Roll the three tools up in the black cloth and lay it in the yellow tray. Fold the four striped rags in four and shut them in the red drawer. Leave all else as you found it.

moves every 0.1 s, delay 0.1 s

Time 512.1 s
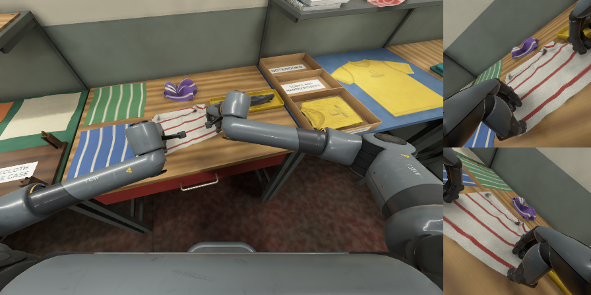C554 R493625368498600505455495589028t516525623i526569625m506570624r487540567e586577301 L445626343499600504540504409027t516475623i526431624m506431624r487460567e382581264 E500555

R500503501502500501500t501504499m500498499r500500499 L499503501502500501500t502482495i499508498m500508497r500500497
R500503501t500500501i500499500m500499500r500500501 Li500506499r500500497
Rt500502501i500496500m500496501 Lt501493499i500504500m500504500r500500497
Rt500502501m500497501 Li500503500m500503500r500500497
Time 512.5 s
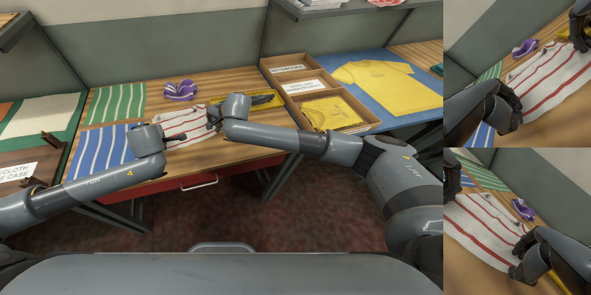C554 R493625368497600506454493589021t517528623i525566625m506567624r487540567e586578300 L444627343498600506540506409000t518457618i525440622m506440621r487459562e383582263 E500555

Rt500504500i500495500m500495500 L500500500501500500500t500500501r500500497
Rt500504499i500498500m500498499r500500499 Lt498512505i500496502m500496503r500500506
Rt501510497i500496499m500495498r500500497 L500501501t498510504i500495502
Rt500501500i500499500m500499500r500500499 Lt500500501i500500501m500500501r500500503
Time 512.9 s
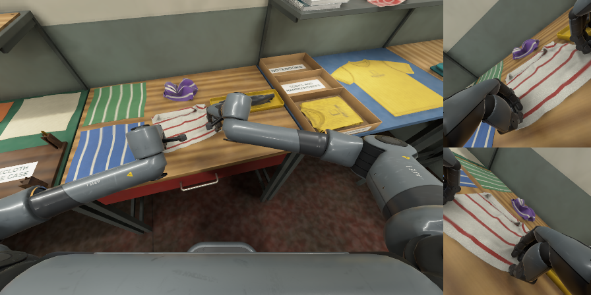C554 R493625368497600506454493589013t517532623i525561625m506562624r487540567e586578300 L444626343497600507540507409004t518460621i525439624m506440623r487460564e382582263 E500555

Rt501506498i500496499m500497499r500500499 Lt501492497i500505498m500506498r500500497
Rt501511497i500494498m500495498r500500498 Lt501493498i500505498m500505498r500500497
Rt500499502i500500501m500499501r500500501 Lt500494498i500504499m500504499r500500497
Rt500496502i500501501m500501501 Lt501492497i500504499m500504498r500500497
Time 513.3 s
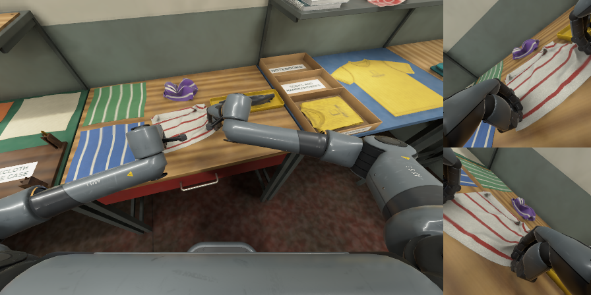C554 R493626368497600506455493589000t518542621i524556623m506557622r487540564e586578300 L445627343497600507540507409000t518455620i525442623m506444622r487460563e382582263 E500555

Rt499493503i500502501m500502502 Lt501492497i500505499
Ri500501500 Lt501494498i500504499m500503499r500500497
Rt499497501i500499500m500498500
Rt499500500m500499499 Lt501493497i500505498m500503499r500499498
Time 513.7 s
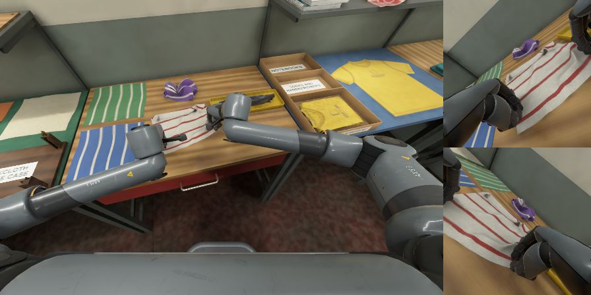C554 R493626368497600507455492589003t517539623i525559624m506559625r487540566e586578300 L445627343498600507540507409000t518453620i524443623m506446622r487460559e382582263 E500555

Rt500504499i500496499m500497499r500500498 Lt499510504i500500502m500497503r500500508
Rt500499500i500499500m500499500r500500501 Lt500505502i500498501m500498502r500500508
Rt500502499i500499499m500498499r500500499 Lt499507503i500498501m500498502
Rt500500502i500497501m500497501r500500501 Lt499501502i500503500m500503501r500500502
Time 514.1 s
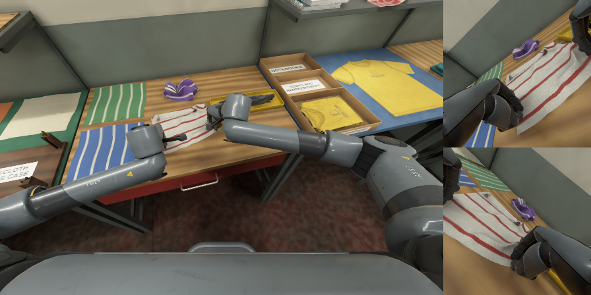C554 R493626368497600507455493589000t517541622i524556624m506556624r487540566e586578300 L444626343498600507540507409000t517457622i524442624m506445624r487460566e382582263 E500555

Rt500500502m500497501 Li500503501
Rt500501501i500496500m500497501 Lt500500501i500504500m500504500
Rt500504500i499493499m500495500 Lt500498501i499506500m500505500
Rt500504500m500495500 Lt500497501i499507500m500505500
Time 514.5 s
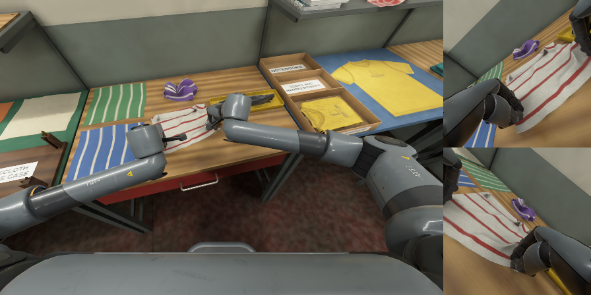C554 R493626368497600507455492589000t517542624i524554625m506553625r487540566e586578300 L444626343498600507540507409000t517456623i524444625m506448625r487460567e382582263 E500555

Ri500496499m500499500 Li499508498
Rt501510496i499492497m500495497r500500499 Lt501493497i499509497m500505498r500500499
Rt502518493i499488496m500491495r500500497 Lt502484494i499512496m500508496r500500497
Rt503523491i499487495m500489495 Lt503476491i499514495m500511494
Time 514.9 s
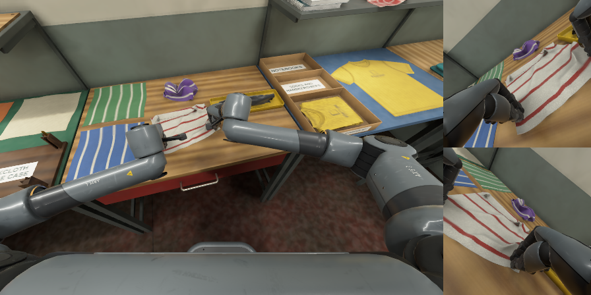C554 R493626368496600507454492589000t516542624i524551625m506550625r487540566e586578300 L445626344498600507540508409000t517457624i524448625m506451625r487460566e382582263 E500555

Rm500490495r500500497 Lr500500497
Rt503522491i499487495m500491495r500500497 Lr500500497
Rr500500497 Lt503478491r500500497
Rr500500497 Lr500500497
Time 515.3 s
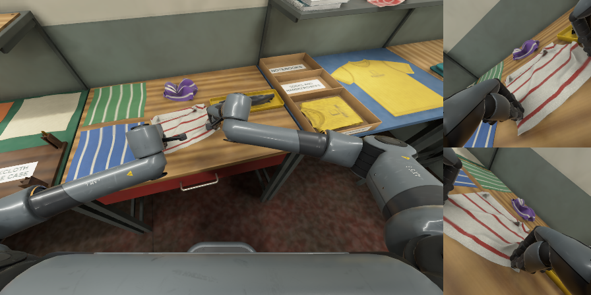C554 R493626368497600507454492589000t516543624i524551625m506548624r487540562e586578300 L445626343498600507540507409000t517455624i524447626m506453624r487460562e382582263 E500555

Rr500500497 Lr500500497
Rr500501497
Lr500499498
Rr500501499
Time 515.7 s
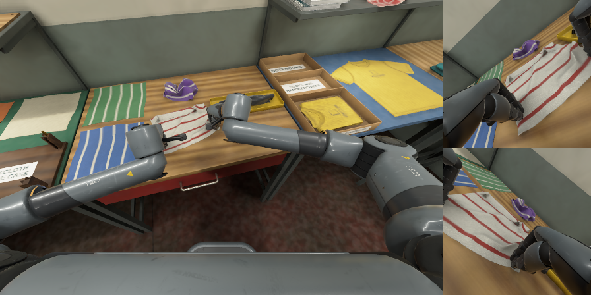C554 R493626368497600507454492589000t516543624i524551625m506548624r487541558e586578300 L445626343498600507540507409000t517455624i524447626m506453624r487459558e382582263 E500555

Rr500501499 Lr500499499
Rr500501499 Lr500499499
Rr500501499 Lr500499499
Lr500499499
Rr500501500
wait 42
R501503498500501500500 L499503499
R501503494500502500500 L498503498499501500500
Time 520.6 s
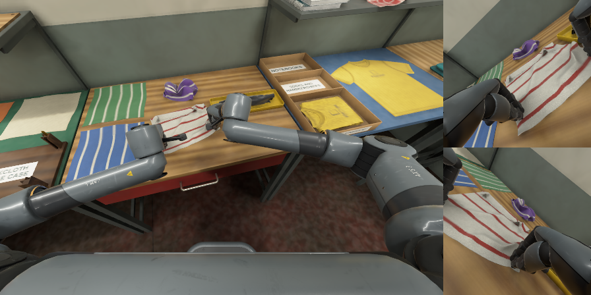C554 R493626368497600507455492589000t516544624i524551625m506548624r486543556e586578300 L445626343498600507540507409000t517455624i524447626m506453624r486457556e382582263 E500555

R501503488499503500500 L497503496499502500500
R501503483499504499500 L497503494498503500500
R502502481498505499500 L496503493498504500500
R502502480498505499500 L496503493499504500500
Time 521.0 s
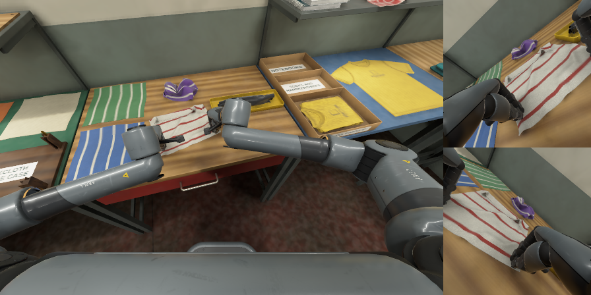C554 R494626362497600506459493591000t516544624i524551625m506548624r486543556e587580298 L444626341498600505537506407000t517454624i524447626m506453624r486457556e381580261 E500555

R501502480498505499500 L496503492499504500500e493489493
R501502480498505499500e502503497 L496503492498503500500
R501502480498505499500e502503497 L496503493498503500500
R501502480498505499500e502504496 L496502493498504500500
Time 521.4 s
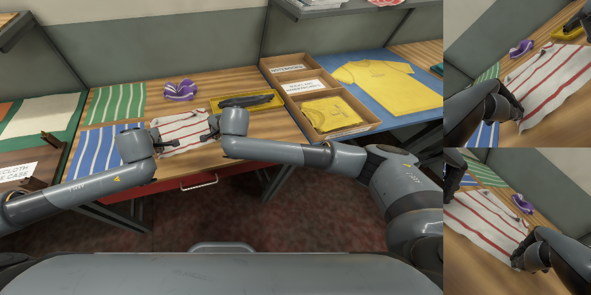C554 R494626354498600504466495594000t516544624i524551625m506548624r486543556e589582296 L442626338498600504532504405000t517454624i524447626m506453624r486457556e378576258 E500555

R501502480498505499500 L496502493498504499500
R501502482499505499500 L496502493499503499500
R501502486499503500500 L497502495499503500500
R501502490499502500500 L498502497
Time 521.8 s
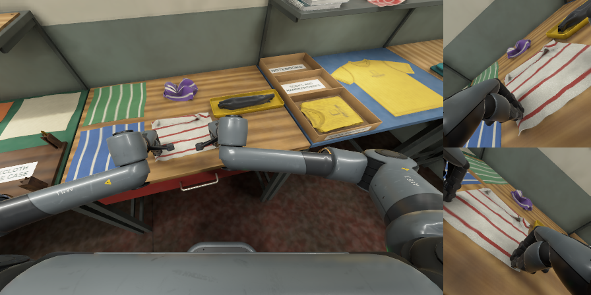C554 R495626346499600503473497596000t516544624i524551625m506548624r486543556e589584295 L441626335499600502527502404000t517455624i524447626m506453624r486457556e376572255 E500555

R500502495
L499502499
R500502499
hold
L499502500
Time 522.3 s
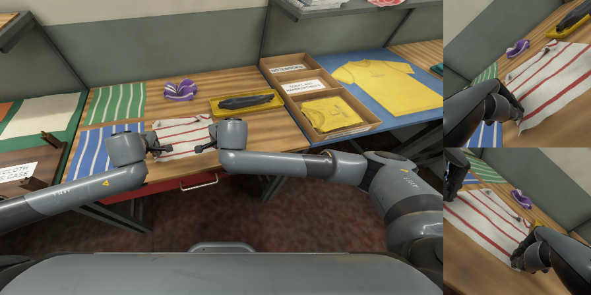C554 R495626344499600503474497597000t516544624i524551625m506548624r486543556e589584294 L441626335499600502526502403000t517455624i524447626m506453624r486457556e375571254 E500555

R500499500499499500500 L499500500499501500500
R499496501498498499500 L499497501499502500500
R497493505499496499500 L499493505499504500500
R494491510499493500500 L498490511499507500500
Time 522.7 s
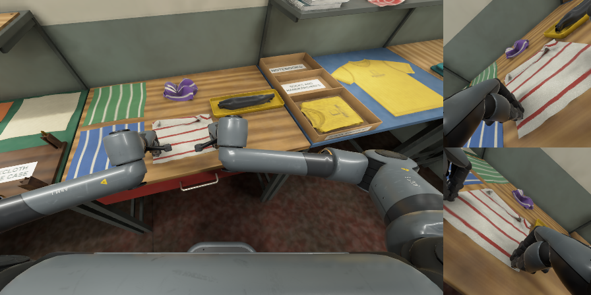C554 R494625344500600501472499596000t516544624i524551625m506548624r486543556e589584294 L440625335499600501524501403000t517455624i524447626m506453624r486457556e375570254 E500555

R489492516499490500500 L497492517499510500500
R483495522500489500500 L497495522500511500500
R481498524500490500500t501499499i500500499m500503500r500499503 L497497525500510499500t500502500i500502499m500496501r500500502
R482499524500492500500r500498506 L496499526500508499500t500503500r500502505
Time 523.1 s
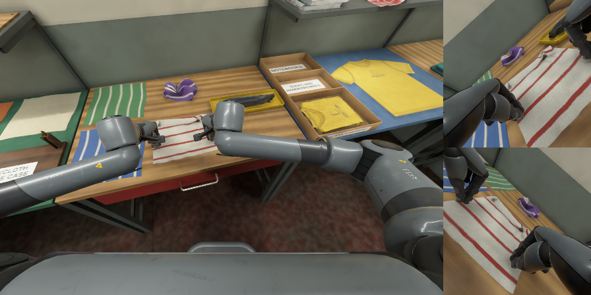C554 R489622352500600500458500591000t516543624i524551625m506548624r486543557e586580299 L439622343499600500509500400000t517455624i524447626m506453624r486457556e374566257 E500555

R484501524501495501500r500498507e484493512 L496502525501505500500t500502499m500497500r500502507
R486504524501497501500t501504499i500499499m500499500r500499505 L497504524501504500500m500498500r500501506
R487506523500497500500i500501500m500499500 L497505523500503500500r500500504
R488506522t501504499i500501500 L496505522t500497499i500503499m500499500r500500502
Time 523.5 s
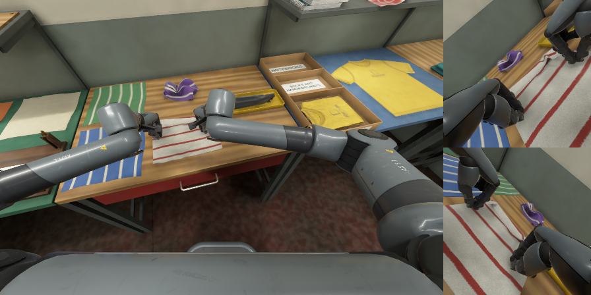C554 R482623363500600500452500588000t516540624i524550625m506550624r487541564e578577304 L438623354500600500501500400000t517458624i524447625m506450624r487459564e376568262 E500555

R491504522501499501500t501503499i500502500r500500501 L495504521500501500500t500496499i500503499m500501500
R493501521 L495502519i500503499r500500499
R495499520i500502500 L496500518501500500500
R496500519500500500500t501512497i500496498m500495498 L496500517
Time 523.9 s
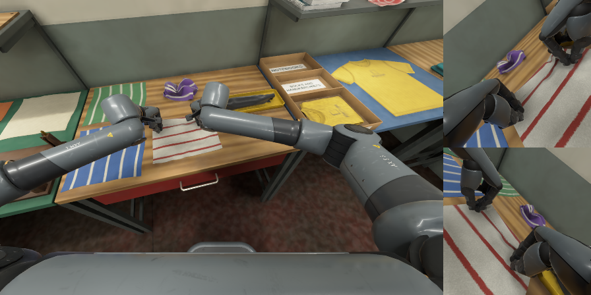C554 R478624372500600500450500587000t516539624i524550625m506550624r487541565e571576307 L436625363500600499500499400000t517458624i524447625m506450625r487459565e379570267 E500555

R496500518t502519494i499492497m500492497r500500498 L496499516t500497499e504500509
R496500517t503525491i499489495m500490495r500500497 L496500515t501489498i499508498m500506498e504498510
R496500516t504524491 L496500515t502481495i499512496m500509496r500500498
R496500516r500500497 L496500515t503476492i499514495m500511495r500500497
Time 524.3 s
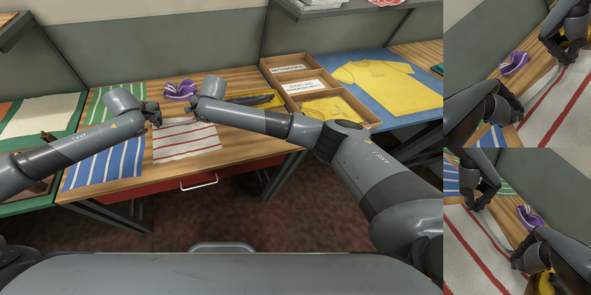C554 R476624380500600500450500587000t515542624i524550625m506549624r487541563e566575309 L434625370500600500500500400000t516457624i524448625m506451625r487459564e381571271 E500555

R497500517i499488495r500500497 L495499516t503476491
R497500517501500500500 L496500516r500500497
R497500517502500501500r500501497 L496500515
R497500517 L495500515r500499497
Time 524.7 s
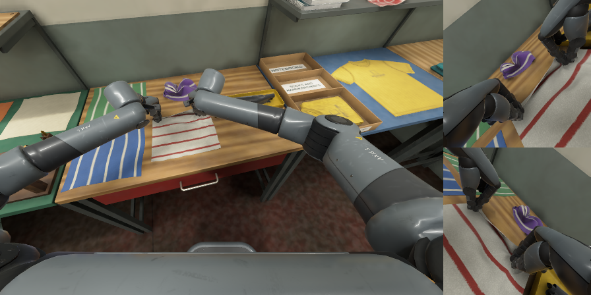C554 R475624387500600500450500587000t515543624i524551625m506549625r487541560e560573311 L432625377500600500500500400000t516456624i524448625m506452625r487459560e383572275 E500555

R498500517502500501500r500501498 L495500515
R498500516503500502500r500501498 L495500515r500499498
R498500515503500502500 L495500515r500499498
R499500515503501501500 L495500514
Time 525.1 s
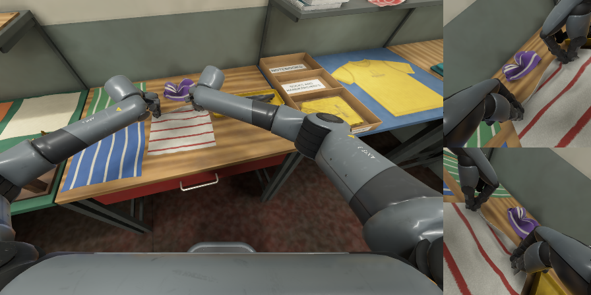C554 R474625396498600504450495586000t515543624i524551625m506549625r486543556e554572311 L430625385500600500500500400000t516456624i524448625m506452625r487458557e387572280 E500555

R499500512502500501500 L496499511
R499500508 L497500507
R500500504501500500500
hold
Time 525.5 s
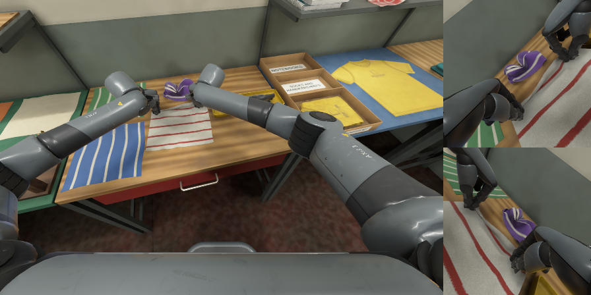C554 R473625400497600506450494586000t515543624i524551625m506549625r486543556e551571311 L428625388500600500500500400000t516456624i524448625m506452625r486457556e388573282 E500555

R500500499
hold
hold
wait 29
R501497499500501501500 L500499499504498500500
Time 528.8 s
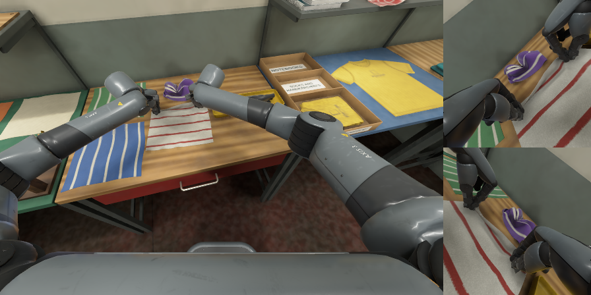C554 R473625400497600506450493586000t515543624i524551625m506549625r486543556e551571311 L428625388500600500500500400000t516456624i524448625m506452625r486457556e388573282 E500555

R501494499 L500498498508496500500t503481492i499512495m500508495r500499500
R501493498501502500500t503515494i499492496m500495496r500499502 L499498497510495500500t502487495i499508497m500504497r500500502
R501492497502504500500t502506498i500497499m500499499r500499505e507498501 L499498498510495501500t501494497i500505498m500501498r500501505
R503496496502508501500t501494500i501509501m500508500r500498509e509501500 L499500498506495500500t501504499i501494501m500493500r500503509
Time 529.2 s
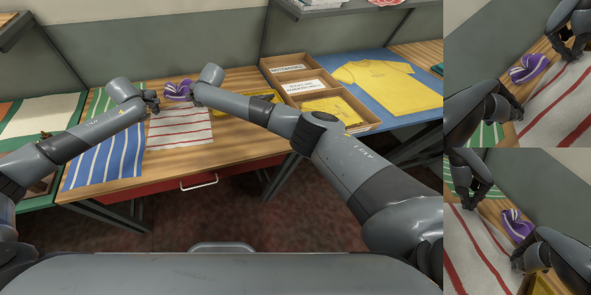C554 R474623399496600507452492587000t515543624i524551625m506549624r486542557e552571311 L428624388499599510505510401000t516457624i524449625m506452625r486457557e387575279 E500555

R504499496502511501500t501498500i500501500m500503500r500499508 L500500499501496500500t501500499i500497501m500498500
R505502496501512501500t501493500i501505499m500507500 L500501500499498500500t501504500i501493501m500493501r500501505
R504502496501512501500t500497500i500501499m500502500r500500502 L499501500498498500500t501500499i500498499m500498500
R503505497501509500500t500493500i501507500m500506500 L499502500498499500500t500506500i500495499m500493500
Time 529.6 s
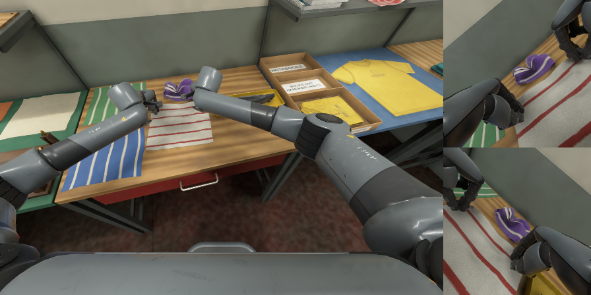C554 R475621398496599510465489593000t517539624i524555625m506555624r487541566e555572311 L428624388498599514510515402000t516460624i524447626m506447624r487460566e387577277 E500555

R501507498501505500500t500498500i500503500m500502500 L500503500498500500500t500501500i500496500m500499500
R501508500500503500500t500495500i500505500m500505500 L500504500t500506500i501493500m500495500
R500508501t500498500i500502500m500502500 L500503501t500502500i500497500m500498500
R499505501499500500500t500495500i500504500m500505500 L500502501499500500500t500507500i501494499m500493500
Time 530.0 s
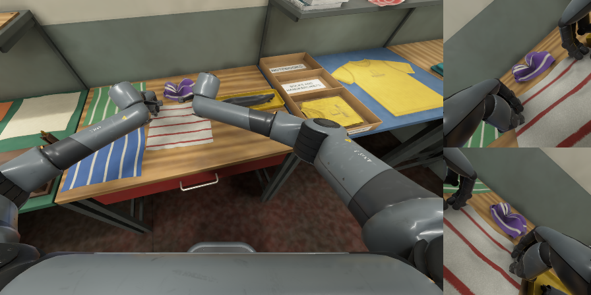C554 R476625397497599511475488596011t517533624i525561625m506561624r487540567e554575310 L427625388498599512511512401007t517464623i525441625m506441624r487460566e387577278 E500555

R499502501t500497500i500502500m500502500 L500502502t500504500i500498499m500498500
R499502503498500499500t501492500i500505500m500506500 L500502503498499499500t500510500i501494500m500494500
R500502504t501494500i500502500m500504500 L500502503t500507500i500498500m500498500
R499502503498500500500t501490500i500505500m500507500 L499502503498500500500t501511500i501494500m500494500
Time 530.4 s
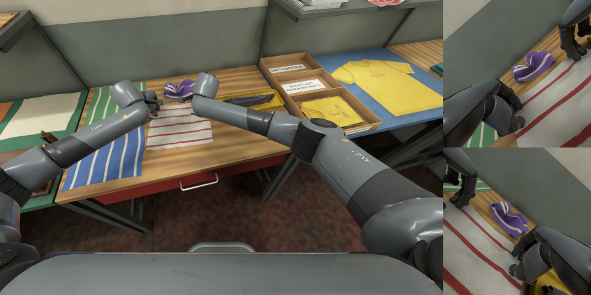C554 R476625398497599510475490596017t516531623i525564625m506564624r487540567e552575310 L427625389499599510512510401015t516469623i525437624m506437624r487460566e388577279 E500555

R499502503i500503500m500503501 L499501503i500497500m500497500
R499502503499500499500t501490501i500505500m500504501 L500501503499500500500t500512500i501494500m500494500
R499502502499499499500t500491501m500502500 L500502503499500500500t500509501
R500502502t500490501i500504500m500503500 L499502503499500500500t500510500i500495500m500495500
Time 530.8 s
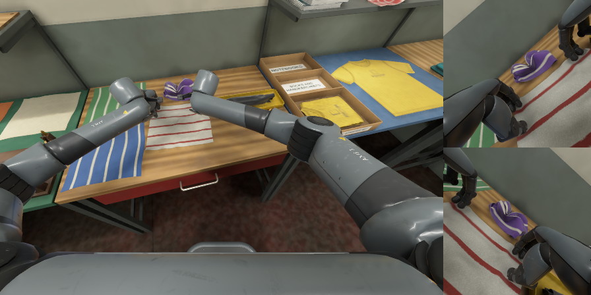C554 R475625399498600508475492596030t517523623i526569625m506570625r487540567e550573311 L427625390499600508512508401030t517478623i525431624m506432624r487460566e389576281 E500555

R500503502499500500500t500492500i500503500 L499502502499500500500t500508500i500496500m500496500
R499503502t500492500i500504500m500503500 L500502502t500508500i500496500m500496500
R499503502t500493500m500503500 L500502503t500507501i500496500m500496500
R499502502t500493500i500503500m500504500 L500502503499500500500t500507501i500496500m500496500
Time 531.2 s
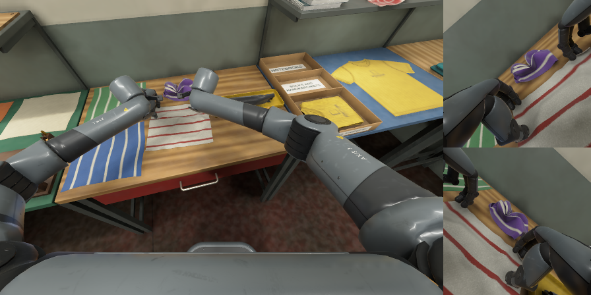C554 R475625400498600506474493596041t517516623i526574625m506573625r487540567e548573311 L427625391499600507512507401044t517486623i526426624m506426624r487460566e390576282 E500555

R500502502499500500500t500493500i500504500m500504500 L500502503i500496500m500496500
R500503503 L500502503t500505500i500496500m500496500
Rt500495500i500503500m500503500 L499502502t500505500i500496500m500496500
R499502502i500502500 L499502502500500500500i500496500m500496500
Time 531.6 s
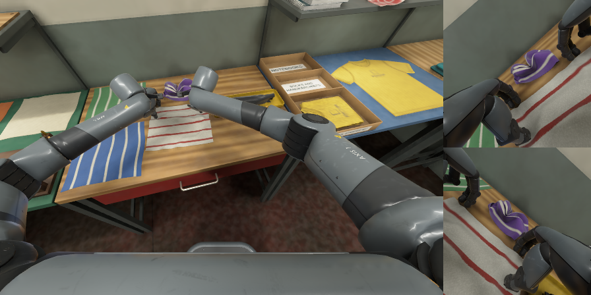C554 R475625401498600505475494597051t517510623i526578625m506578625r487540567e547572311 L427625392499600505512505401054t517491624i527421624m506421624r487460566e391576284 E500555

R499502502500500499500t500496500i500503500m500503500 L499502503t500505500i500496500m500496500
Rt500498500 L500502503500500500500i500497500m500497500
R500502501i500502500m500502500 L500502503t500504499i500496500m500496500
R500502502 L500502503500500500500
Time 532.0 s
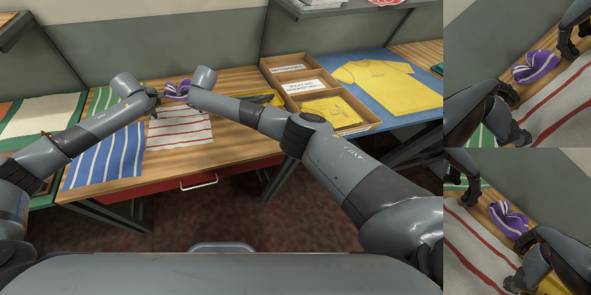C554 R475625402499600505475495597057t517508623i527581625m506581625r487540567e545572311 L427625393499600505512505401063t517496624i527416624m506416624r487460566e391576284 E500555

Rt499500501i500501500 Lt500501500
L499501501500500500500
Rt499502501 Lt500498501
Rt500503500 Lt500497500
